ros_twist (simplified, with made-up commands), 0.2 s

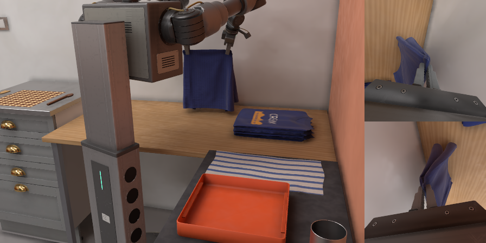R 702 -15 343, 32 39 -86, -83 -32 -45, 7. L 622 190 340, 42 17 -89, 83 32 45, 7. Base. Camera -926 -1046 628, 72 61 -33, 63 -77 -4

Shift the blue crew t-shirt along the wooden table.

right_twist: {linear: {x: 0.001, y: 0.001, z: 0.110}, angular: {x: 0.04, y: -0.08, z: 0.00}}
right_gripper: {position: 0.007}
left_twist: {linear: {x: -0.003, y: 0.000, z: 0.112}, angular: {x: 0.04, y: -0.08, z: 0.00}}
left_gripper: {position: 0.008}
cmd_vel: {linear: {x: 0.000, y: 0.000}, angular: {z: 0.00}}
